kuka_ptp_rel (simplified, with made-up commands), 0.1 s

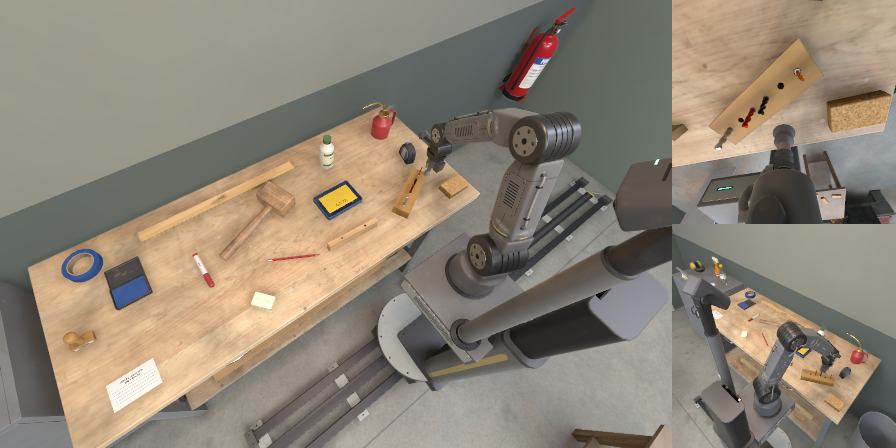R joints 24 15 4 122 -2 42 -18, 422 -130 115, 0 0 -100, 1 -100 0, 40. Torso joints 527. Base. Camera 44 606 992, 38 -33 -86, -57 -82 6

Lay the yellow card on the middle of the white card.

PTP_REL {A1 -2.64, A2 0.68, A3 0.79, A4 -0.96, A5 -0.41, A6 0.32, A7 3.67}
